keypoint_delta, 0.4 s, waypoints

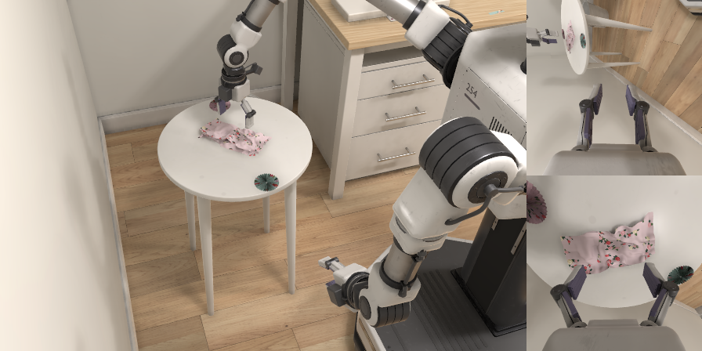R -77 963 1225, 0 100 0, 78 0 -62, 90. L 138 925 668, -30 62 72, 32 78 -54, 40. Camera 1662, 0 70 72, 100 0 0

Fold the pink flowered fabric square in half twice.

R492504506492499480507500521 L500500500
